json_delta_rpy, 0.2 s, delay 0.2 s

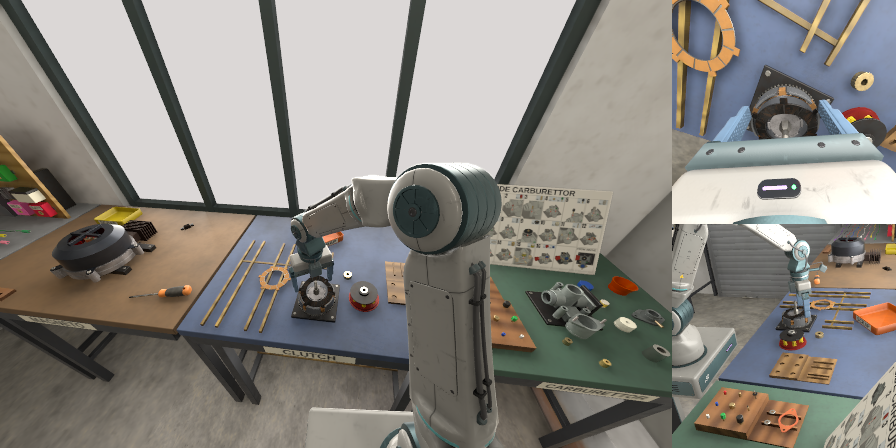R 459 240 59, 3 1 -100, 43 -90 0, 98. Base. Camera 11 153 619, 80 3 -60, 4 -100 0

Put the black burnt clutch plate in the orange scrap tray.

{"arm": {"position": {"x": 10.2, "y": 4.6, "z": 2.0}, "rotation": {"roll": 0.2, "pitch": -0.2, "yaw": 0.0}}}
